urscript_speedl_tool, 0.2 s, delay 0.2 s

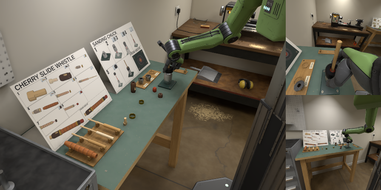R 161 639 1242, -31 92 26, 74 5 68, 59, tips 15 10 124, 24 83 125, 6 84 126, -10 40 65. Base. Camera 741, 1 55 84, 100 -2 0

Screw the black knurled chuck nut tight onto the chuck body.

speedl(in_tool([0.006, 0.001, -0.003, 0.81, -0.20, -1.91]), a=5)
rq_move(98)
set_thumb([0.000, 0.000, 0.000])
set_index([0.000, 0.000, 0.000])
set_middle([0.000, 0.000, 0.000])
set_ring([0.000, 0.000, 0.000])
set_base([0.000, 0.000, 0.00])
